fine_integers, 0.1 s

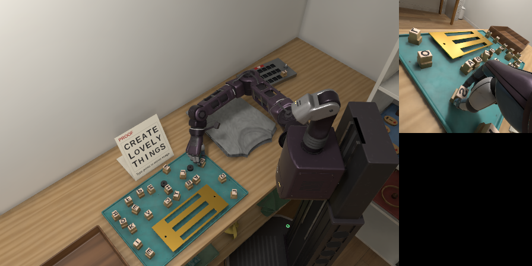R 393 -177 37, -25 11 -96, 38 92 0, 12, tips 12 21 105, 12 55 106, 5 36 62, -8 34 55, -18 33 50. Base. Camera 384 696 1246, 1 -65 -76, -100 -3 1
39275,-17704,3657,-5556,-28147,-821,1156,1242,2139,10504,1236,5487,10628,527,3623,6193,-811,3400,5526,-1784,3250,4990,0,0,0

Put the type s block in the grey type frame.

39296,-17712,3684,-5563,-28148,-813,0,1342,2884,10297,1437,4641,10319,527,3623,5943,-811,3400,5326,-1734,3300,4840,26,-5,6
